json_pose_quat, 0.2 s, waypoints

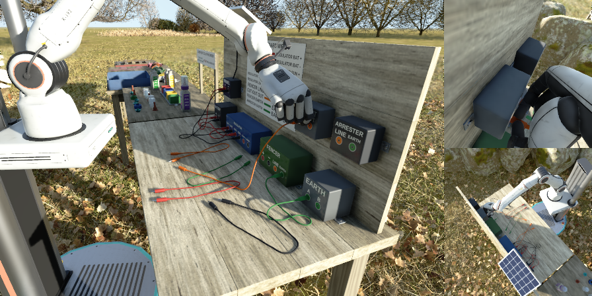R 809 -38 219, 29 15 -94, 37 -93 -3, 0, tips 23 53 155, 26 78 157, 9 64 88, -14 61 79, -32 60 72. Base. Camera 520 -806 495, 6 91 -42, 100 -7 0
{"arm": {"position": [0.809, -0.038, 0.219], "rotation": [0.048, -0.969, -0.183, -0.161], "gripper": 0.000, "thumb": [0.023, 0.053, 0.155], "index": [0.026, 0.078, 0.157], "middle": [0.009, 0.064, 0.088], "ring": [-0.014, 0.061, 0.079], "little": [-0.032, 0.060, 0.072]}, "base": [0.000, 0.000, 0.000]}

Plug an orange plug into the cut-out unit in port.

{"arm": {"position": [0.811, -0.036, 0.219], "rotation": [0.049, -0.968, -0.184, -0.163], "gripper": 0.009, "thumb": [0.024, 0.043, 0.155], "index": [0.025, 0.090, 0.157], "middle": [0.009, 0.062, 0.094], "ring": [-0.014, 0.058, 0.083], "little": [-0.031, 0.058, 0.076]}, "base": [0.000, -0.001, 0.000]}
